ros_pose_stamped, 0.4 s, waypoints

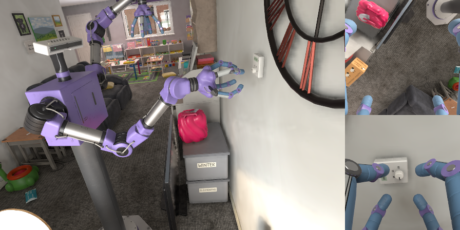R 877 -47 1380, 94 35 -1, -27 70 -66, 70, tips 0 -45 179, 44 0 179, 0 44 179, -44 0 179. L 340 567 1557, 0 0 -100, 0 -100 0, 195, tips 0 110 179, 110 0 179, 0 -110 179, -110 0 179. Camera 767 -952 1655, -19 88 -43, 98 15 -12
right_pose: {position: {x: 0.8767, y: -0.0473, z: 1.3797}, orientation: {x: -0.364, y: 0.610, z: -0.128, w: 0.692}}
right_gripper: {position: 0.0696}
right_thumb: {thumb_x: 0.0000, thumb_y: -0.0450, thumb_z: 0.1790}
right_index: {index_x: 0.0443, index_y: 0.0000, index_z: 0.1790}
right_middle: {middle_x: 0.0000, middle_y: 0.0442, middle_z: 0.1790}
right_ring: {ring_x: -0.0443, ring_y: 0.0000, ring_z: 0.1790}
left_pose: {position: {x: 0.3397, y: 0.5668, z: 1.5574}, orientation: {x: -1.000, y: 0.000, z: 0.000, w: 0.001}}
left_gripper: {position: 0.1954}
left_thumb: {thumb_x: 0.0000, thumb_y: 0.1098, thumb_z: 0.1788}
left_index: {index_x: 0.1099, index_y: 0.0000, index_z: 0.1788}
left_middle: {middle_x: 0.0000, middle_y: -0.1099, middle_z: 0.1788}
left_ring: {ring_x: -0.1099, ring_y: 0.0000, ring_z: 0.1788}

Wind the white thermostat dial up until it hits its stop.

right_pose: {position: {x: 0.9037, y: -0.0142, z: 1.3860}, orientation: {x: -0.387, y: 0.609, z: -0.146, w: 0.677}}
right_gripper: {position: 0.0698}
right_thumb: {thumb_x: 0.0000, thumb_y: -0.0435, thumb_z: 0.1790}
right_index: {index_x: 0.0430, index_y: 0.0000, index_z: 0.1791}
right_middle: {middle_x: 0.0000, middle_y: 0.0429, middle_z: 0.1791}
right_ring: {ring_x: -0.0430, ring_y: 0.0000, ring_z: 0.1791}
left_pose: {position: {x: 0.3398, y: 0.5665, z: 1.5575}, orientation: {x: -1.000, y: 0.000, z: 0.000, w: 0.000}}
